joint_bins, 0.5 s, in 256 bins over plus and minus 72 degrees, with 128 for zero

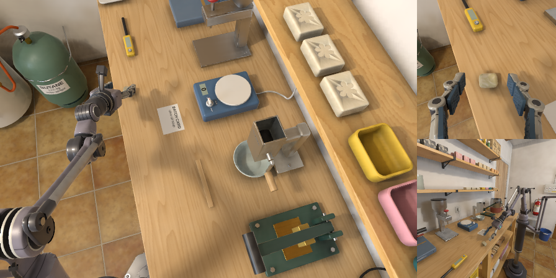R joints -33 32 134 -13 41 -163, 565 326 76, 71 29 -64, 37 -93 0, 67. Camera 240 -177 867, 35 18 -92, 48 -88 1

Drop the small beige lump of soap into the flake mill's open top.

129 142 138 127 128 129 160
